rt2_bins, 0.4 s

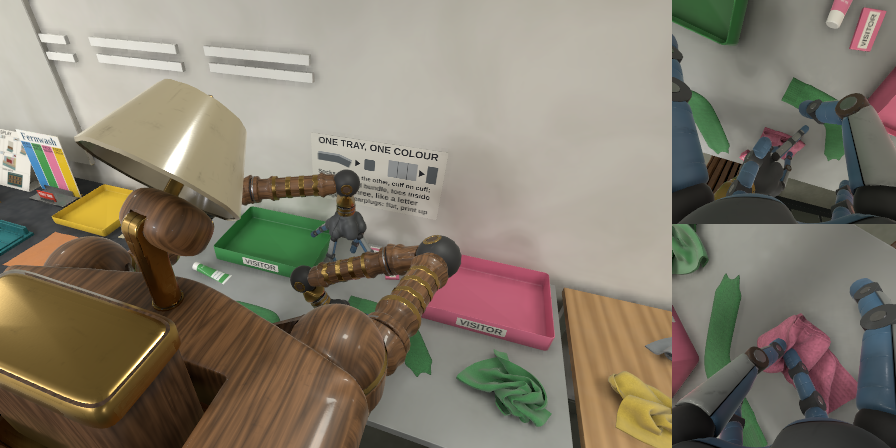R 501 -149 851, -4 -60 -80, 5 80 -60, 1, tips 0 -9 183, 115 0 177, 0 11 182, -123 0 175. L 708 -44 1029, 0 0 -100, 94 -34 0, 62, tips 0 41 179, 146 0 158, 0 -41 179, -145 0 158. Base. Camera -244 -368 1908, 75 28 -60, 35 -94 -1

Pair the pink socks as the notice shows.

0 128 134 135 134 127 133 255 128 128 128 128 128 128 128 128 128 128 128 128 128 128 128 128 128 128 174 128 128 128 128 128 128 128 128 128 128 128 128 128 128 128
